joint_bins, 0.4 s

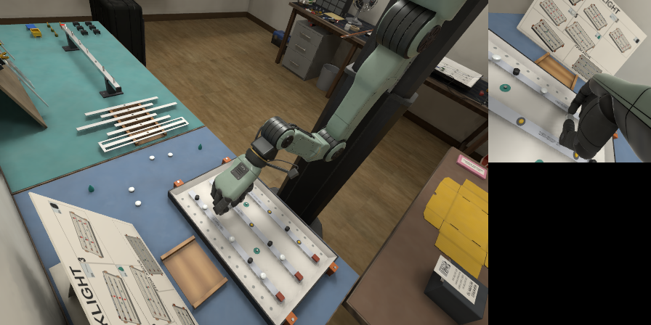R joints 15 -2 123 5 -82 -7, 538 -89 847, 4 -1 -100, 99 -13 4, 3, tips 22 39 128, 24 70 131, 8 52 85, -13 49 76. Torso joints 623. Base. Camera 917 105 1469, -63 -32 -70, -63 74 23

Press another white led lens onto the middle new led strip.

97 108 147 108 130 155 3 128 128 128 128 128 128 128 128 128 128 128 128 128 128 128 128
